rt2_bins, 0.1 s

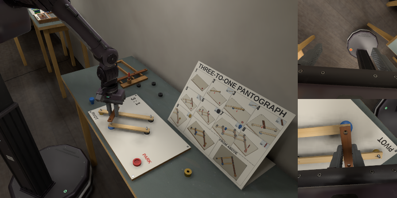R 38 -545 61, 0 0 -100, -16 99 0, 19. L 430 291 355, 0 0 -100, 0 -100 0, 110. Base. Camera -608 -982 704, 74 31 -60, 38 -93 -1

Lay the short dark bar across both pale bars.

0 128 128 128 128 128 128 255 128 128 128 128 128 128 0 128 128 128
